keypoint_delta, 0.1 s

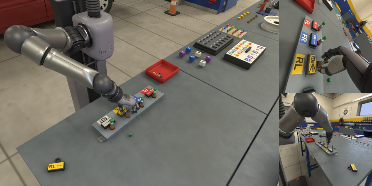R -22 622 559, 0 100 0, 98 0 19, 27, tips 13 19 105, 20 59 106, 6 59 105, -8 34 55. Base. Camera 1524, 3 68 74, 100 -4 0

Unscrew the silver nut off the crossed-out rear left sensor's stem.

R501500499495499499504499501t500500500i500501500m500500500r500500500 B500500500
